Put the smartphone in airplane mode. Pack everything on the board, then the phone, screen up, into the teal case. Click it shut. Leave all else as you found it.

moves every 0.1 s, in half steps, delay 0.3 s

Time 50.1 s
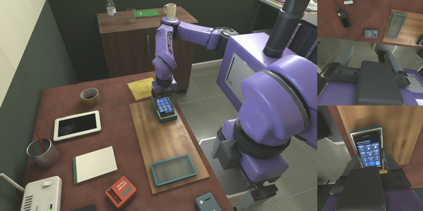C545 R507648400502600501405502468075e514594483 L536591289500600500476500597094e612569272

R470472625 L459622573501496502500
R468484635 L459624573
R465494639 L459624573501498502500
R465498639e577526593 L457624574501498502500
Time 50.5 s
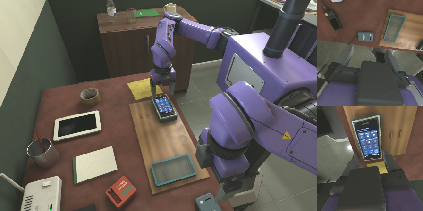C545 R505639408501600501405502468075e518591490 L531607298501600500475501597094e606574269

R466500641 L454620577501496502500
R464500642 L453612580
R465500643 L455600579e417500527
R466500641 L461582569501498502500e424504527
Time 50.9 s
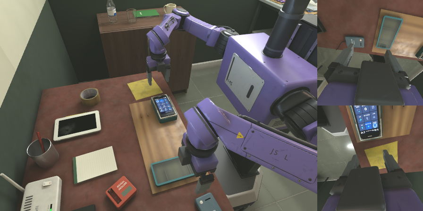C545 R500637428501600500405501468075e529592506 L525626309501600499473501596094e598575270

R467500638 L469562554
R469498628 L478540536501498502500
R473498610
R479500587 L494508510
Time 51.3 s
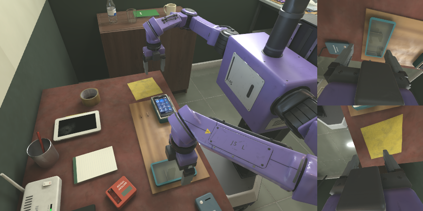C545 R495637450502600500405502468075e542596517 L518642321501600499472501596094e586574274

R485500559
R491500536
R496500518
hold
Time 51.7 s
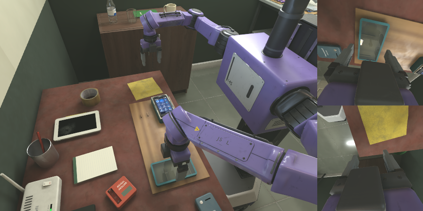C545 R491636468502600501405502468075e551598522 L515647325500600500471500596094e581574276

hold
hold
L500518500
R500500500 L500536500
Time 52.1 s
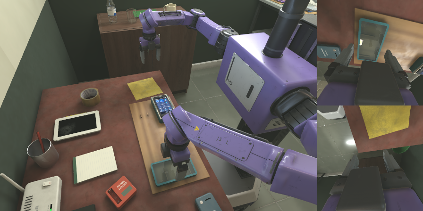C545 R490636472502600501405502468075e553599523 L515647326500600500471500596094e580574276

L502546499
L499546498
L502540499
L502532499
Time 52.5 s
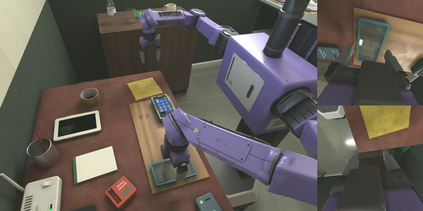C545 R490636472502600501405502468075e553599523 L515650326500600500471500596094e580575276

L500522500e497516495
Le500510496
hold
L500500500500500500478
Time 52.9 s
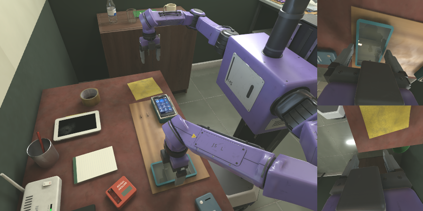C545 R490637472502600501405502468075e553599523 L515656325500600500471500596094e578577276

hold
hold
hold
hold
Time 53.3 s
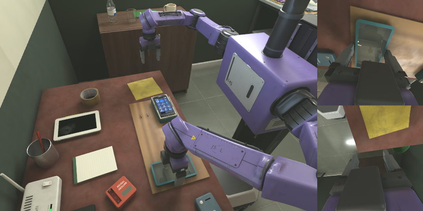C545 R490637472502600501405502468075e553599523 L515657326500600500471500596083e578578276

hold
L500482500500502500500
L499462503500504500500
L498436510501508502500
L498420526500516500500e503472510
L493426557500534500500
L487442590500552500500
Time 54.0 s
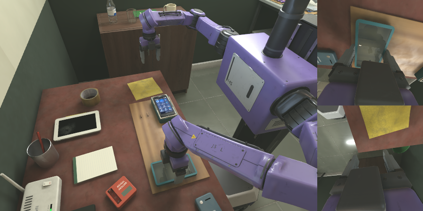C545 R490637472502600501405502468075e553599523 L515656325500600500471500596083e579577276

L482466619500568500500
L480482638500574500500e416486568
L481492647500578500500e408498576
L480498650502578499500e408506583
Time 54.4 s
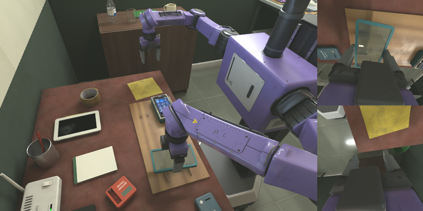C545 R490636472502600501405502468075e553599523 L514645332500600500485500599083e577573279

L481500651503578501500e412510587
L479500652503578501500e416514595
L481498651503578501500e421520601
L481498651501580502500e427524607
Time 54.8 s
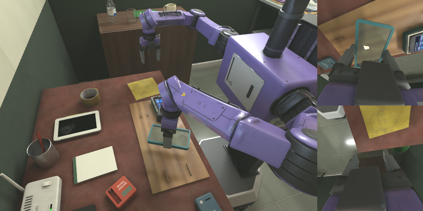C545 R490637472502600501405502468075e553599523 L511642353500600499525501597083e563571290

L481498651501580502500e434530612
L480500650501578502500e441534618
L480502642503576501500e451536615
L482504628503570501500e461540608
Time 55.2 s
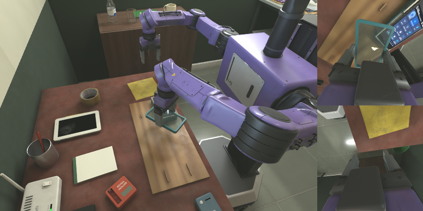C545 R490637472502600501405502468075e553599523 L508642377501600500562500578083e551573306

L485506602503554501500
L489510575501536502500
L493508544
hold
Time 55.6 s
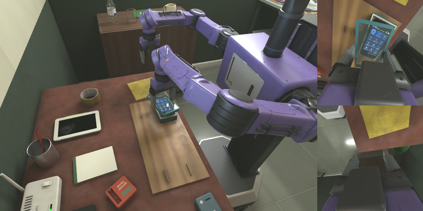C545 R490637473502600501405502468075e553598523 L506642399501600500589500546083e543578324

L498502510
hold
hold
hold
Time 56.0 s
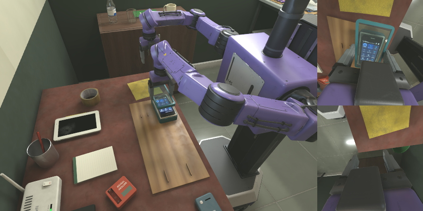C545 R490637473502600501405502468075e553599523 L504643408500600500595500532083e541581333

L508508476500502500500
L516516456501502502500
L520524447503502505500
L520528452503502510500e508510436
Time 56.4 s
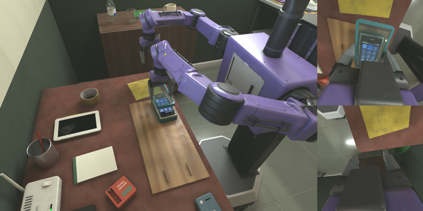C545 R490637473502600501405502468075e553599523 L504643409500600500595500532083e540581333

L516526469
L510522484501500506500
hold
L499506498
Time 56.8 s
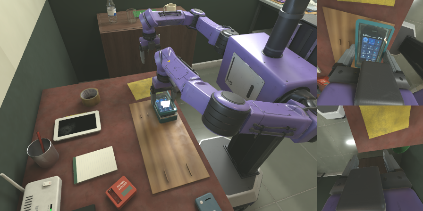C545 R490636472502600501405502468075e553599523 L507647401496600501595503531083e541582325

L496502500
L494500501
L495502503499500498500
L496504502499500494500
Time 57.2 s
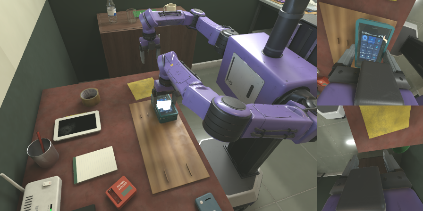C545 R490637473502600501405502468075e553599523 L508649400495600501595505531083e542583322

L498506501498500492500
L500508500498500492500
hold
hold
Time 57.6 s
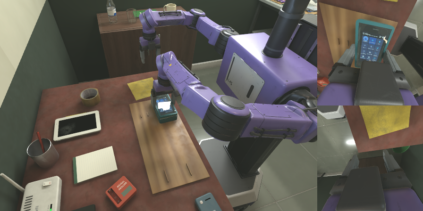C545 R490636473502600501405502468075e553599523 L507650401496600501595503531083e541583323

hold
hold
L500504500
L500508500
L500512500
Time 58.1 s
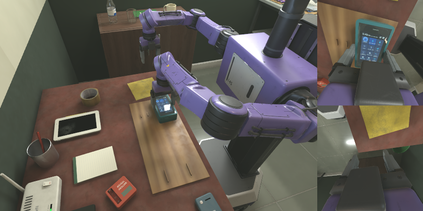C545 R490637472502600501405502468075e553599523 L507651401499600500595501531083e541584324

L500516500
L500518500
L500520500
L500518500
hold
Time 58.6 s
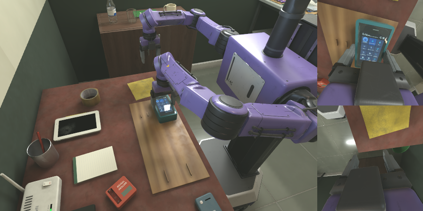C545 R490636472502600501405502468075e553598523 L507651401499600500595501531083e541584324

L500512500
L500504500
L500498500
L500494500
L500492500
hold
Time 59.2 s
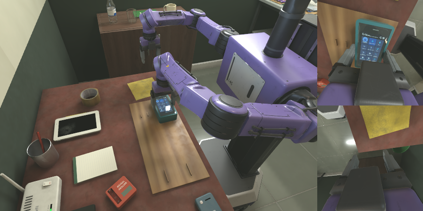C545 R490637472502600501405502468075e553599523 L507651401500600500595500531083e541584325

hold
hold
hold
hold
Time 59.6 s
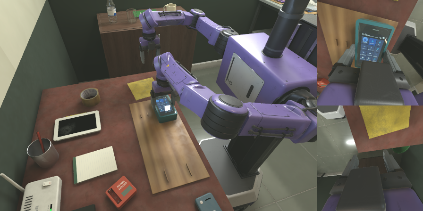C545 R490637473502600501405502468075e553599523 L507651401499600500595501531083e541584324

L500500500
L500502500500500500511
L500504500
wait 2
L502498499e498510496
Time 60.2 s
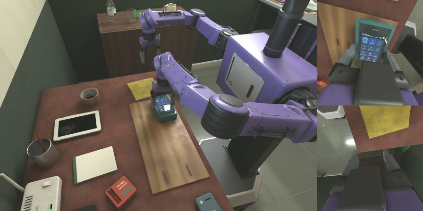C545 R490637472502600501405502468075e553599523 L507651401499600500595501531085e541583324

L502484499e501500497
L502466499
L506444499
L511428499
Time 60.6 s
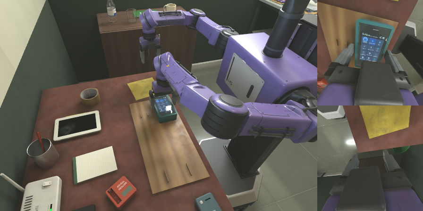C545 R490637472502600501405502468075e553599523 L507651401499600500595501531094e541584324

L516408501e516452496
L521394501
L521392501
L520400499
